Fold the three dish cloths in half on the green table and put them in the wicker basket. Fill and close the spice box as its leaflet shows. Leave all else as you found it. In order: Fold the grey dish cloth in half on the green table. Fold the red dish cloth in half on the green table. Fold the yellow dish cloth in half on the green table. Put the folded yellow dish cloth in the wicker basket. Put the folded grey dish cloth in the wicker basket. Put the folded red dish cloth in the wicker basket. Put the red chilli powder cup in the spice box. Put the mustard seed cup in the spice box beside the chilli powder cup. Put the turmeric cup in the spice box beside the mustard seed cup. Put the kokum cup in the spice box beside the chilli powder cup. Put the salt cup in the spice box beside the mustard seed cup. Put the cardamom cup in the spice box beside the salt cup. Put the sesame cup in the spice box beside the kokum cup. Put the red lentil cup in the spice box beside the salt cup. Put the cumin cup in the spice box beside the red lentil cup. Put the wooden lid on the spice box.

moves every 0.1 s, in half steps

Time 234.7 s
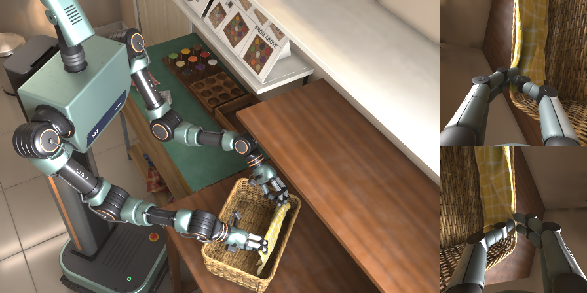C548 R547821435579561499559423475000t500493643i512508646m488510647e428801463 L566820479553560440441577525000t500502642i512502643m488492646e464800548

R506524499500508522500 L504524498514492518500
R506524499500508522500 L502524498514492518500
R502524500501508524500 L502524498514494518500
R500524502502508522500 L500526498514494518500
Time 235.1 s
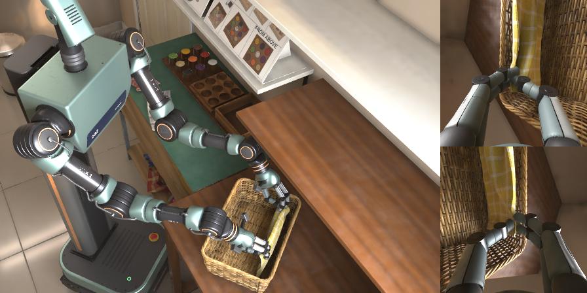C548 R549827434567574495570435471000t500493643i512508646m488510647e435796462 L567827479547572449430565529000t500502642i512502643m488493646e469796544

R493528505504506523500 L492528503514496518500
R485530506506502523500 L483528506514498518500
R475528509506502521500 L477528510512498519500
R468528513504502521500 L470530513510498519500
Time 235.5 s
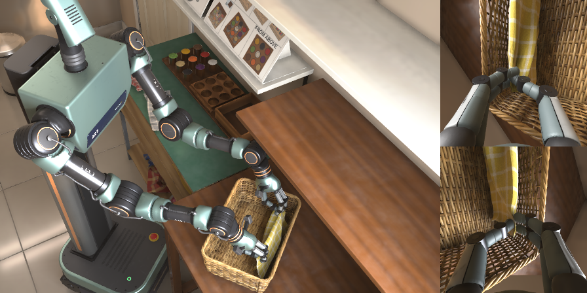C548 R546834435554584496579448467000t500493643i512508646m488510647e438793462 L564834480537583458421552533000t500502642i512502643m488493646e473792542

R468530515506502521500 L468528515510498517500
R472528513506500521500 L470528513512498517500
R473528511506500521500 L473528511510498517500t500478485
R473526511506500519500 L473526509510498517500
